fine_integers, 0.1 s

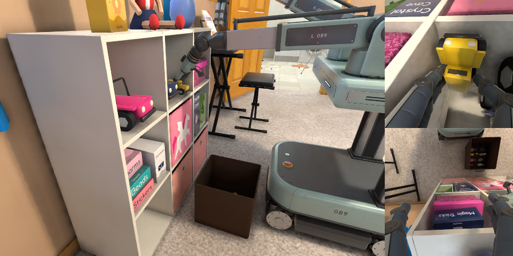R 623 -138 896, 0 0 -100, 0 100 0, 126, tips 0 -75 146, 12 74 147, -12 74 147. L 770 86 641, 59 -25 -76, 16 97 -20, 44, tips 0 50 145, 12 -11 156, -12 -11 156. Camera 340 1044 897, 31 -84 -44, -94 -35 0
62301,-13847,89649,-3,-31412,7,12610,0,-7487,14559,1151,7361,14675,-1152,7361,14675,77040,8606,64137,1134,24654,-3178,4392,0,4991,14535,1152,-1119,15556,-1151,-1102,15553

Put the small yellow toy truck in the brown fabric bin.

62292,-13846,89651,-2,-31413,5,12610,0,-7487,14560,1152,7360,14675,-1151,7360,14675,77060,8604,63844,1126,24649,-3154,4422,0,5010,14532,1151,-1125,15556,-1151,-1125,15556
